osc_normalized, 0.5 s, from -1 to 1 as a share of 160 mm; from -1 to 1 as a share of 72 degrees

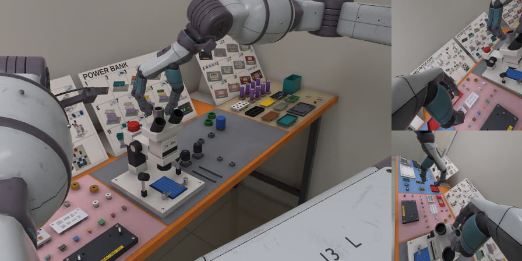R 718 130 262, 7 1 -100, 75 66 6, 29, tips 20 35 152, 30 84 154, 6 84 154. L 726 419 224, 0 0 -100, -94 33 0, 42, tips 21 -27 153, 30 -89 155, 6 -89 154. Base. Camera 129 645 608, 59 -66 -47, -75 -66 -2

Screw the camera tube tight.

[0.003, -0.039, 0.240, 0.000, 0.004, -0.014, 0.44, 0.014, -0.008, 0.006, 0.000, 0.000, 0.000, 0.003, -0.006, 0.000, 0.000, 0.000, 0.000, 0.000, 0.000, 0.000, 0.30, 0.000, 0.000, 0.000, 0.000, 0.000, 0.000, 0.000, 0.000, 0.000, 0.000, 0.000, 0.000]
